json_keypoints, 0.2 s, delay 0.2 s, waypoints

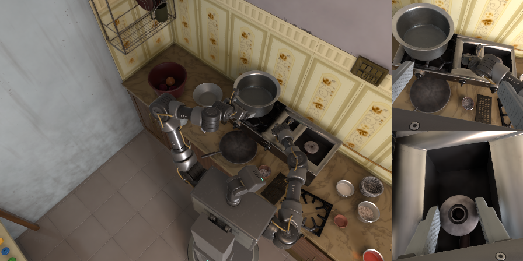R 757 38 1001, 67 1 -74, 1 -100 0, 46. L 422 194 1515, 74 -10 -66, -14 -99 0, 110. Base. Camera -325 -173 2692, 37 35 -86, 60 -80 -6
{"right": {"points": [676.4, 37.2, 1089.3, 757.1, 71.0, 1000.8, 757.6, 5.1, 1000.6]}, "left": {"points": [332.8, 206.5, 1595.1, 412.6, 129.6, 1515.4, 430.9, 258.3, 1515.5]}, "base": [0.0, 0.0, 0.000]}

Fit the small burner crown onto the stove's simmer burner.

{"right": {"points": [677.2, 34.4, 1087.8, 757.1, 65.8, 998.6, 757.7, 4.6, 998.6]}, "left": {"points": [333.1, 205.8, 1594.9, 412.8, 128.9, 1515.1, 431.0, 257.6, 1515.2]}}
